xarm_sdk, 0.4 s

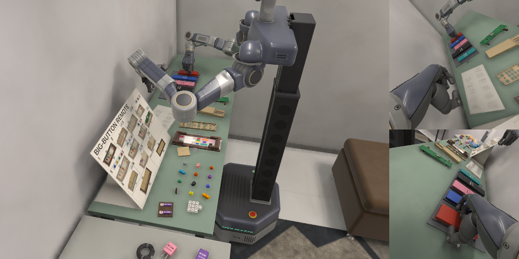R 442 -449 21, -9 3 -99, 0 100 3, 28, tips 16 17 106, 16 77 108, 7 43 74, -10 40 63, -22 40 57. L 531 105 204, 0 0 -100, -6 100 0, 8, tips 17 -31 106, 18 -63 108, 6 -43 74, -10 -41 66, -22 -39 59. Base. Camera 136 1215 915, 12 -76 -63, -98 -18 3
right.set_servo_cartesian([441.8, -449.3, 21.2, 178.0, -5.4, -180.0])
right.set_gripper_position(247)
right.move_thumb(15.9, 17.2, 106.5)
right.move_index(16.4, 76.8, 107.9)
right.move_middle(6.5, 43.4, 73.9)
right.move_ring(-9.8, 40.1, 62.9)
right.move_little(-21.8, 39.8, 57.2)
left.set_servo_cartesian([530.7, 105.1, 204.1, 179.8, 0.0, -176.6])
left.set_gripper_position(67)
left.move_thumb(17.3, -30.7, 106.0)
left.move_index(17.7, -63.4, 107.6)
left.move_middle(6.5, -43.1, 73.7)
left.move_ring(-9.6, -40.7, 66.1)
left.move_little(-21.7, -38.7, 59.3)
base.move(0.0, 0.0, 0.0)

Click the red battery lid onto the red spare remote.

right.set_servo_cartesian([430.8, -448.9, 28.9, 178.3, -0.7, -180.1])
right.set_gripper_position(100)
right.move_thumb(17.9, 29.2, 106.5)
right.move_index(17.4, 64.5, 107.9)
right.move_middle(6.5, 43.5, 74.2)
right.move_ring(-9.8, 40.1, 65.4)
right.move_little(-21.3, 39.3, 59.1)
left.set_servo_cartesian([530.4, 105.2, 204.3, 179.8, 0.0, -176.6])
left.move_thumb(17.3, -30.6, 106.0)
left.move_index(17.6, -63.4, 106.9)
left.move_middle(6.5, -43.2, 73.0)
left.move_ring(-10.5, -40.7, 65.5)
left.move_little(-21.5, -38.7, 59.2)
base.move(0.1, 0.1, 0.0)
